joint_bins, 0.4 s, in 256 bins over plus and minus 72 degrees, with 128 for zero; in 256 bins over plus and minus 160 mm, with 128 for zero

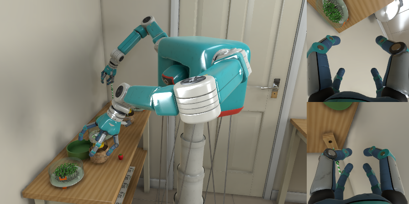R joints 50 118 -86 121 55 -44 95, 313 -640 1089, 33 -41 -85, 51 -68 53, 37, tips 0 -25 123, 24 0 123, 0 25 124, -24 0 123. L joints 72 55 -81 117 -133 65 -111, 499 167 1077, 55 -14 -83, -78 28 -56, 93, tips 0 53 123, 52 0 123, 0 -53 123, -53 0 123. Torso joints 610. Base. Camera 564 886 1492, -34 -87 -35, -93 37 0

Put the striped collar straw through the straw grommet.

127 125 128 83 207 119 43 74 128 128 128 128 128 128 128 128 128 128 128 128 128 128 128 128 128 128 128 187 128 128 128 128 128 128 128 128 128 128 128 128 128 128 128 128
